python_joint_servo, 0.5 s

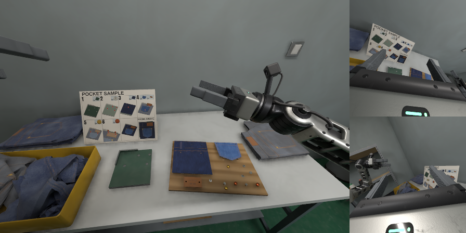R joints 19 67 -17 131 -37 13 -52, 424 -136 1235, 52 83 20, 85 -48 -21, 110. L joints 62 67 -18 131 72 -78 -126, 447 243 1301, 87 -31 -38, -20 -93 30, 110. Torso joints 470. Base. Camera 127 -16 1361, 81 -15 -57, -18 -98 0
right.servo_j([0.338, 1.166, -0.292, 2.279, -0.646, 0.230, -0.909])
right.gripper.move(0.110)
left.servo_j([1.090, 1.168, -0.306, 2.286, 1.252, -1.354, -2.201])
left.gripper.move(0.110)
torso.move(0.470)
base.move(0.000, 0.000, 0.000)

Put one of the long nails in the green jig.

right.servo_j([0.440, 1.312, -0.715, 2.261, -0.372, -0.374, -1.066])
left.servo_j([1.087, 1.169, -0.305, 2.287, 1.251, -1.352, -2.201])
